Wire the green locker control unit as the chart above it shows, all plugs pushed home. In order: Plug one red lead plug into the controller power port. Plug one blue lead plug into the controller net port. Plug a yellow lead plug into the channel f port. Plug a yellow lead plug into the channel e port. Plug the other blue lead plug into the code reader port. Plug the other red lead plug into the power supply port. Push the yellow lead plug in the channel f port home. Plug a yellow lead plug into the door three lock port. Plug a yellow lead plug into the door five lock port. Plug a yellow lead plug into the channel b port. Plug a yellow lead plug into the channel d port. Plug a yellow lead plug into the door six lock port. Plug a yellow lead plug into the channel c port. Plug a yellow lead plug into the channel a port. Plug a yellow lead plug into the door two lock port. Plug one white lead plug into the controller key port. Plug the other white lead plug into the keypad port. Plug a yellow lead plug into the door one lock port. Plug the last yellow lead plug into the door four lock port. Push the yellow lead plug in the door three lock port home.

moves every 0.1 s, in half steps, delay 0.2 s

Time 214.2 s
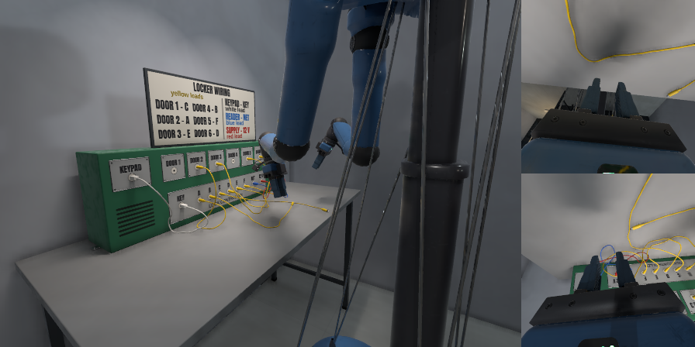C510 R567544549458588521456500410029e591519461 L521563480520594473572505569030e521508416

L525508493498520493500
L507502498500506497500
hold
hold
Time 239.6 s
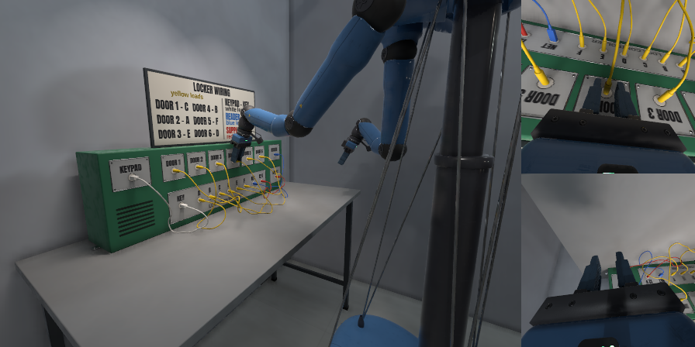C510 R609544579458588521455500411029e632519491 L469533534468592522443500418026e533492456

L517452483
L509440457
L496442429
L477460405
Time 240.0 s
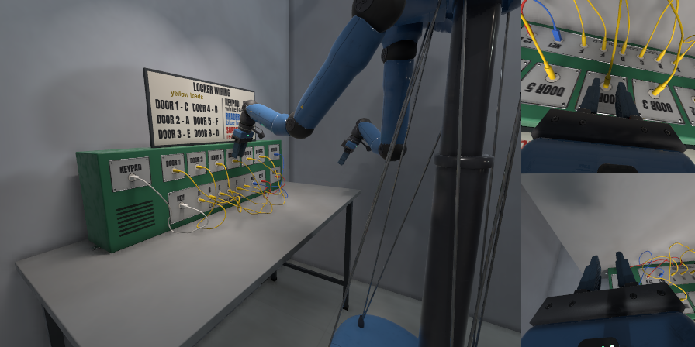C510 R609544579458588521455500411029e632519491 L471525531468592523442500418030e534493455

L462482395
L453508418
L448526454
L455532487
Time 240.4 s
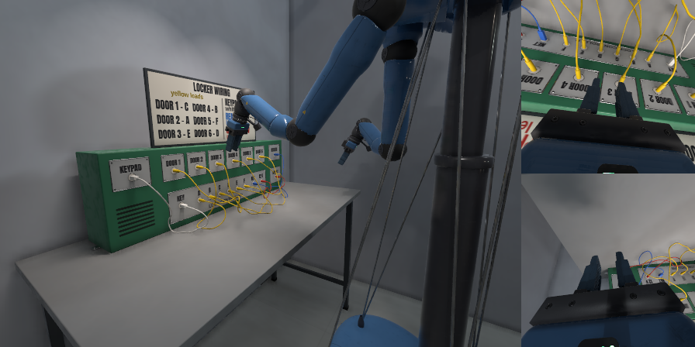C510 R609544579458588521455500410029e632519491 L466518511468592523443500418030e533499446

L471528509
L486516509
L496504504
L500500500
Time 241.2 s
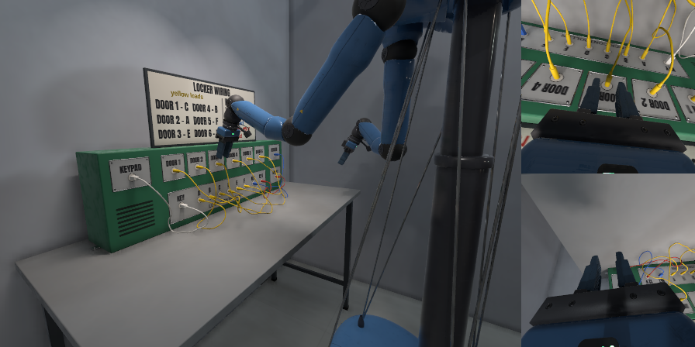C510 R609544579458588521455500411029e632519491 L457525509468592522443500418030e529498444

L485526508
L486528507
L490524505
L493518505
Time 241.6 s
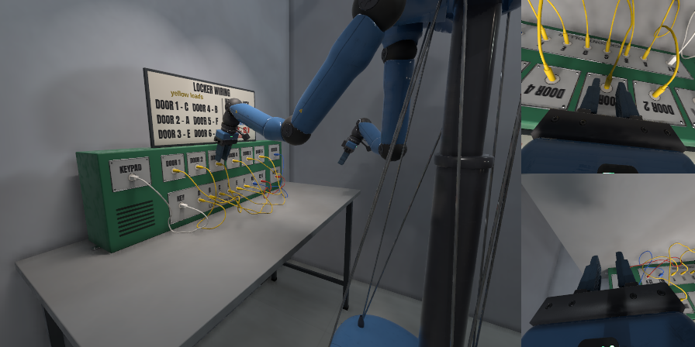C510 R609544579458588521455500411029e632519491 L455529510468592522443500418030e529498444

L496512504
L499506501
hold
hold
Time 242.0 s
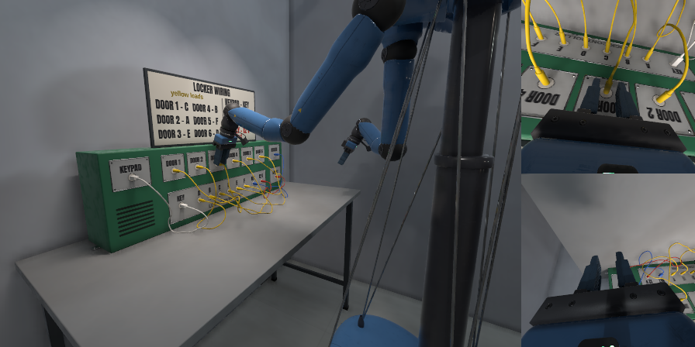C510 R609544579458588521455500411029e632519491 L453533511468592522443500418030e528497444

L501500499499500501470
hold
hold
hold
hold
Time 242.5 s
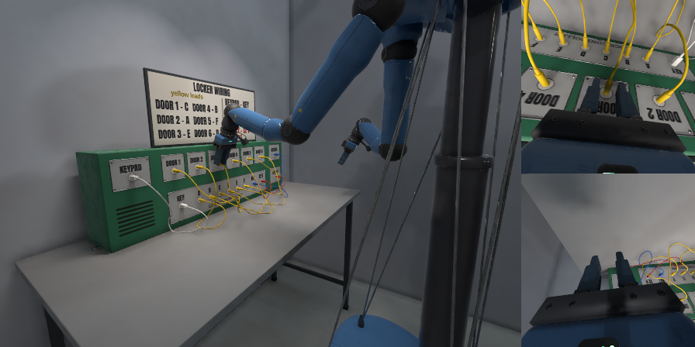C510 R609544579458588521455500411029e632519491 L454533511468592522443499418019e529498444

hold
L496500502
L493500505
L488500508
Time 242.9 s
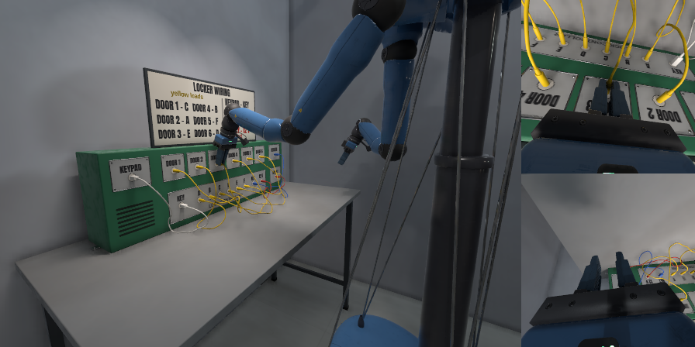C510 R609544579458588521455500411029e632519491 L454533511468592522443499418011e529498444

L481500512
L481500512
hold
L486500507
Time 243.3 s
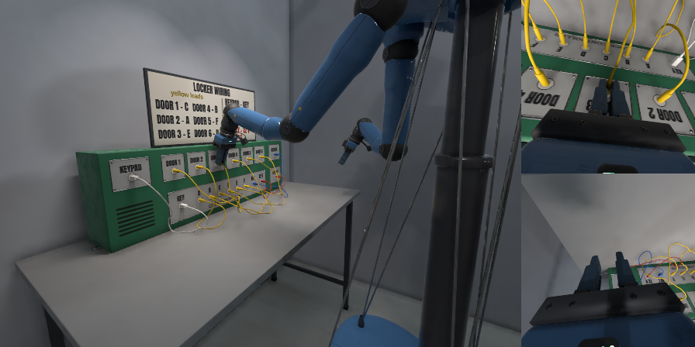C510 R610544579458588521455500410029e633519491 L453533511469593521443499418011e527495446

L494500500
L500500497504500504517
hold
hold
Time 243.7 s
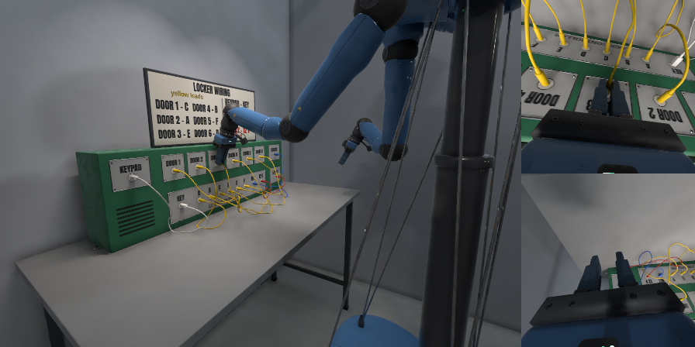C510 R609544579458588521455500411029e633519491 L453533511469593521442499418011e528497445

hold
hold
hold
hold
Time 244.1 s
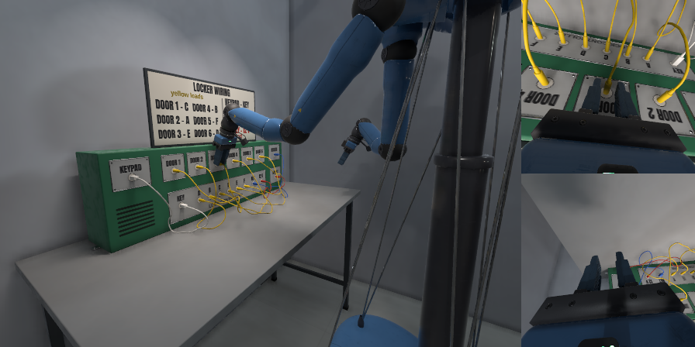C510 R609544579458588521455500411029e632519491 L453533511468592523443500418028e528497444

hold
L510474495
L515450484
L507456450499500499500
L494476417497502497500
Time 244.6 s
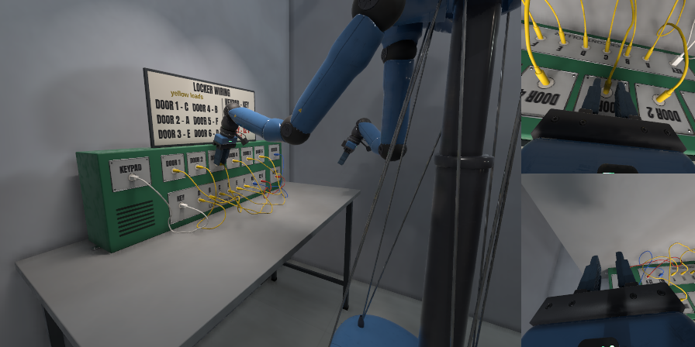C510 R609544579458588521455500411029e632519491 L454531511468592523443500418028e529498444

L481502395498502496500
L473524383498502496500
L476534377498504496500
L481534379498504496500
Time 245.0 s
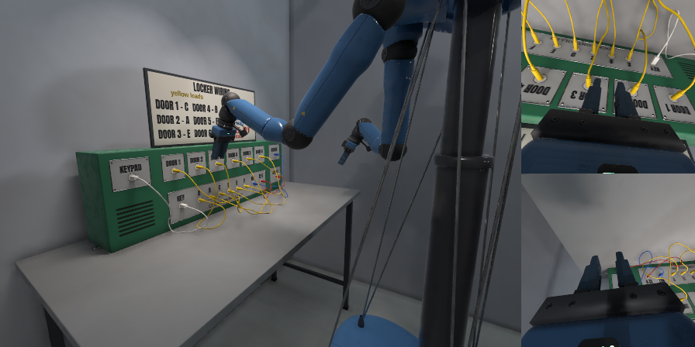C510 R609544579458588521455500410029e632519491 L453526492470593522442500419028e529504433

L490534379499504499500
L498532378499504499500
L507528378501504499500
L514526379501504499500
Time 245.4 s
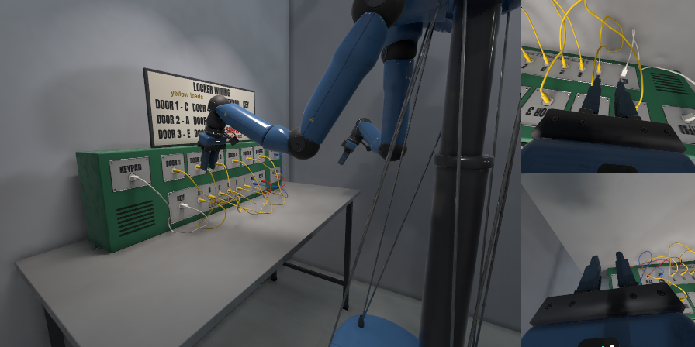C510 R609544579458588521455500410029e632519491 L449534464472593522439501421028e534510419

L522528378500504500500
L530526382501504501500
L541522384503504503500
L548518388503504503500
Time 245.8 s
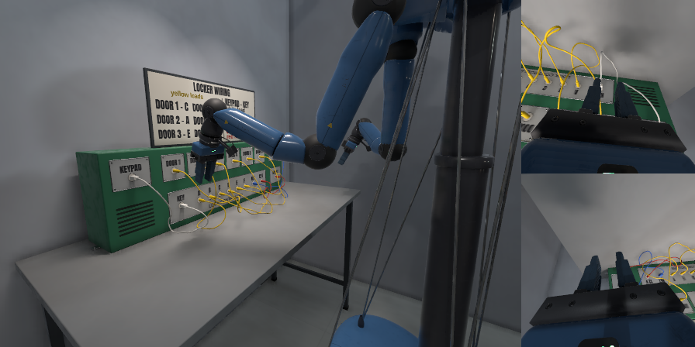C510 R609544579458588521455500410029e632519491 L452539441473593524436502423028e540513410

L559516392503504505500
L566514398503504505500
L570510409503504505500
L568504424503504508500
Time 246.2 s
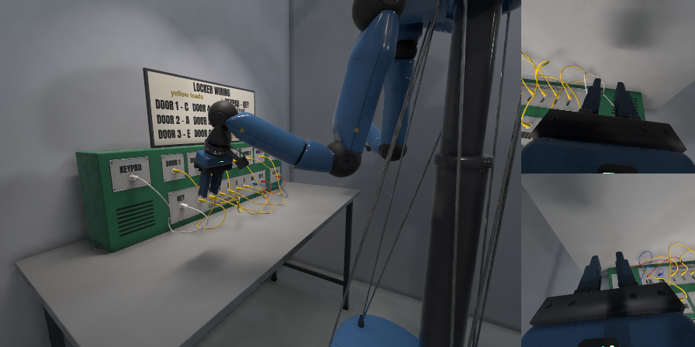C510 R609544579458588521455500410029e632519491 L465544413471591529434502425028e558518402

L556502443502502507500
L543502461500502506500
L523500480
L507500495
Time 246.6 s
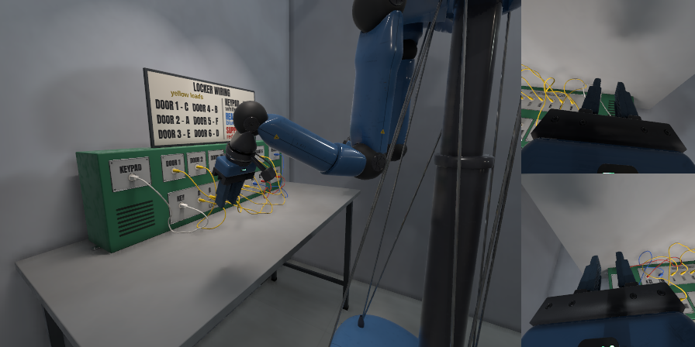C510 R609544579458588521455500410029e632519491 L477544399467589532432501427028e568519403

hold
hold
hold
hold
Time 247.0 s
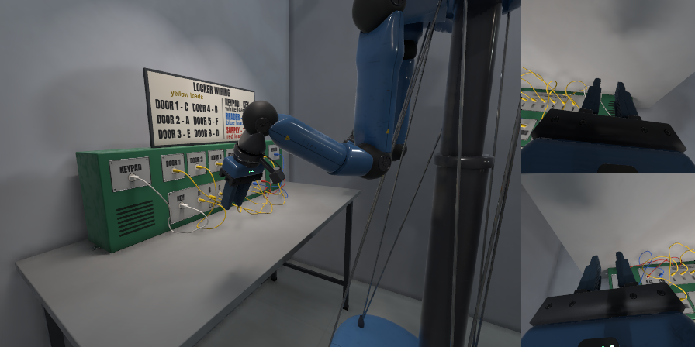C510 R609544579458588521455500411029e632519491 L480544396466589532431500427028e571519404

hold
hold
hold
hold
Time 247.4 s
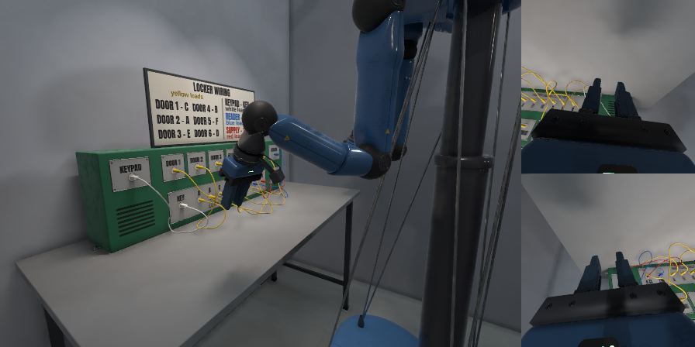C510 R609544579458588521455500411029e632519491 L480544396466589532431500427028e571519404

hold
hold
hold
hold
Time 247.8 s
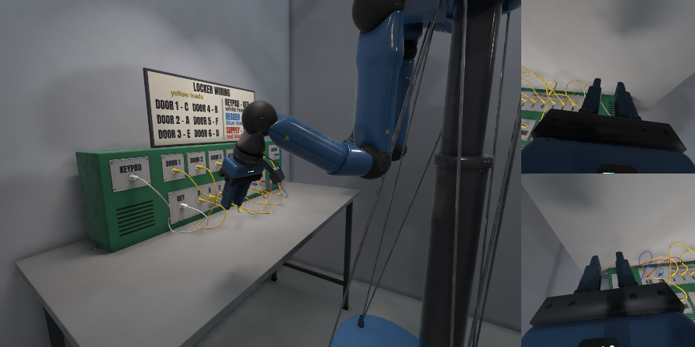C510 R609544579458588521455500411029e632519491 L480544396466589532431500427028e571519404

done
